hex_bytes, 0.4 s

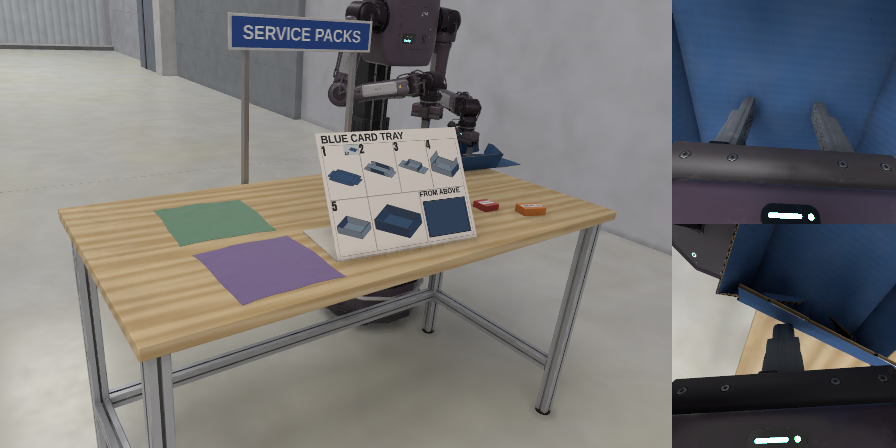R 368 422 2025, 0 100 0, 88 0 -47, 0. L 540 518 2077, 0 100 0, -49 0 87, 60. Base. Camera 533, 2 37 93, 100 -7 0

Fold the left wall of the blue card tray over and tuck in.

7AD8CF81F8098064AAFFF800800800800800800742800800800
